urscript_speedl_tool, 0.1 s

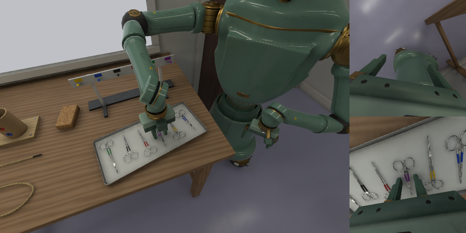R -65 503 322, -1 100 -1, 90 1 44, 31. L 386 683 393, 0 100 0, -86 0 51, 110. Camera 1299, -1 78 63, 100 2 0

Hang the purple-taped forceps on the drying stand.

speedl(in_tool([0.000, 0.000, 0.000, 0.00, 0.00, 0.00]), a=5) # right
rq_move(255) # right
speedl(in_tool([0.000, 0.000, 0.000, 0.00, 0.00, 0.00]), a=5) # left
rq_move(0) # left
